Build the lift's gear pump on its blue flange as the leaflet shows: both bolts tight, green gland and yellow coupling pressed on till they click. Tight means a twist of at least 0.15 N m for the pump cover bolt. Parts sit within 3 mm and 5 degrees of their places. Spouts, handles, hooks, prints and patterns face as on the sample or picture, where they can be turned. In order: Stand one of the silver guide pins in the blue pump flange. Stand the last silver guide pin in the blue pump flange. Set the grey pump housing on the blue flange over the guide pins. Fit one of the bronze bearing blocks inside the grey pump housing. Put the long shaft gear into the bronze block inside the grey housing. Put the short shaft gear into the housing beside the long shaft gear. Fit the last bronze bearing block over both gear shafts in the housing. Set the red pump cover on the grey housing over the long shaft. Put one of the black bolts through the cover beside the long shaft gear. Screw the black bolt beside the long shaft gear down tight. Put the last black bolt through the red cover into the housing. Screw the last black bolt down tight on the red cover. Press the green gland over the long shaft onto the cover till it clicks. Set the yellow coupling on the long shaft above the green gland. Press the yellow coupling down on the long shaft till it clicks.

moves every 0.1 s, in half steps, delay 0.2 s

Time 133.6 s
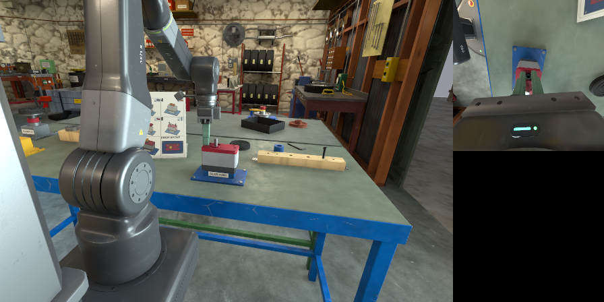C521 R482560429499600500509500600011e453441364

R507498498501614498500
R507498498500616500500
R505498497498616499500
R505498497499606497510
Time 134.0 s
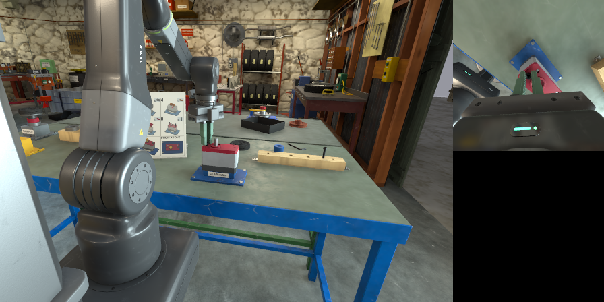C521 R482560429499600500580500560011e453441364

R506498495499568497507
hold
hold
hold
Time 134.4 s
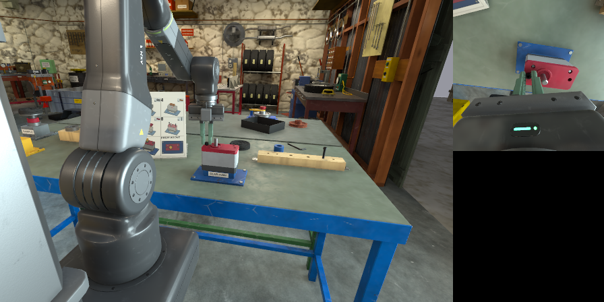C521 R482560429500600500600500503017e453441364

hold
hold
hold
R500500500500454500500
R500500500500408500500
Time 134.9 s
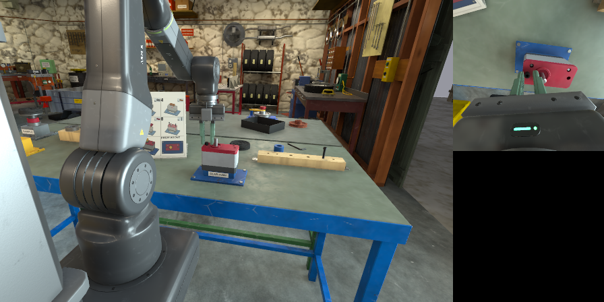C521 R483560429500600500600500503018e453441364

R500498500500390500500
R499498497500388500500
R499498497500386500500
R500500500500386500500
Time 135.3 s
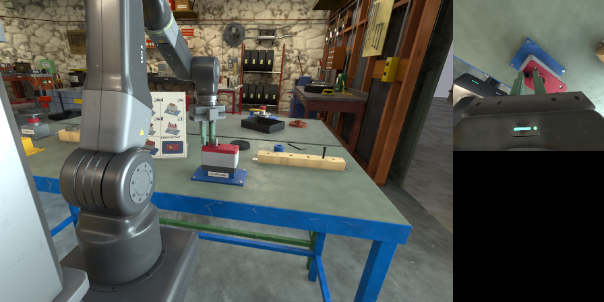C521 R483559429500600500579500562018e453441364

R500500500500386500500
R501500498500388500500
R499498497500388500500
R498498499500386500500
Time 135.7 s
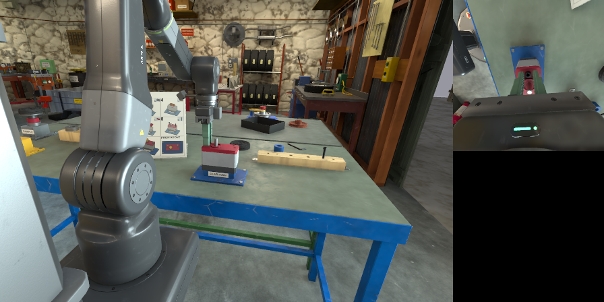C521 R483560429500600500507500600018e453441364

R500500500500386500500
R501500498500388500500
R501500498500388500500
R498498499500386500500
